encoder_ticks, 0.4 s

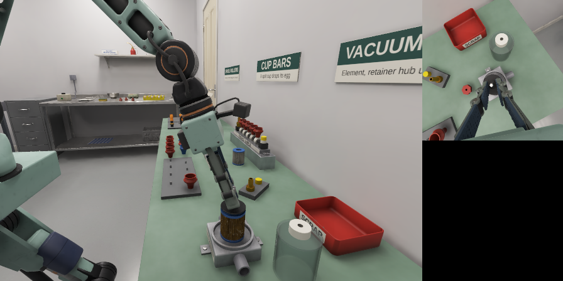R joints 8 25 -2 110 1 24 -1, 577 -93 134, 35 -6 -94, -17 -99 0, 20. Torso joints 293. Camera 490 -461 366, 12 95 -29, 99 -12 0
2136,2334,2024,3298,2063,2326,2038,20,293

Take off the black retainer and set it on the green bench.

2125,2283,2018,3250,2057,2426,2049,10,293
